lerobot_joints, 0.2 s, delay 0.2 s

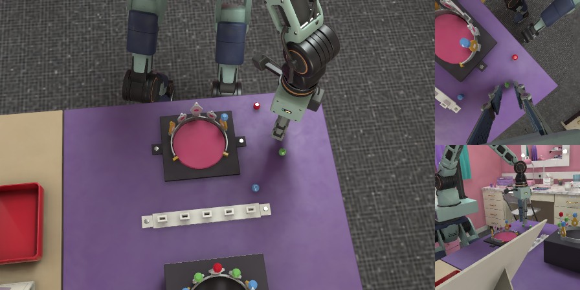R joints -12 34 26 106 -21 44 -24, 433 257 47, 0 1 -100, -96 29 0, 32. Torso joints 301. Camera 866 126 947, -38 0 -93, -11 99 4
{"j1.pos": -11.5, "j2.pos": 34.3, "j3.pos": 26.5, "j4.pos": 106.4, "j5.pos": -20.5, "j6.pos": 43.9, "j7.pos": -24.0, "grip.pos": 23, "t1.pos": 300.7}

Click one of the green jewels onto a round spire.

{"j1.pos": -12.3, "j2.pos": 36.4, "j3.pos": 25.3, "j4.pos": 106.8, "j5.pos": -21.8, "j6.pos": 41.5, "j7.pos": -23.2, "grip.pos": 23, "t1.pos": 300.7}
